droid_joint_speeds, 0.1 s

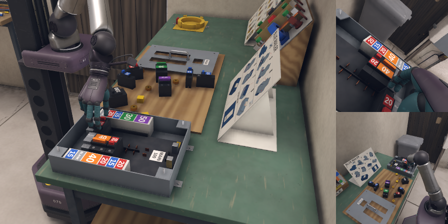R joints 18 39 -34 93 -12 26 58, 433 -436 92, 2 -1 -100, 3 -100 1, 58, tips 15 10 124, 23 83 125, 6 83 125, -10 40 66, -21 40 60. Torso joints 670. Base. Camera 850 -1158 672, -22 80 -56, 96 27 1

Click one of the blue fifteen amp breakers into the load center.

[-0.03, -0.26, 0.08, 0.06, -0.06, 0.06, -0.23, 0.40, 0.000, 0.000, 0.000, 0.000, 0.000, 0.000, 0.000, 0.000, 0.000, 0.000, 0.000, 0.000, 0.000, 0.000, 0.000, 0.000, 0.000, 0.000, 0.00]
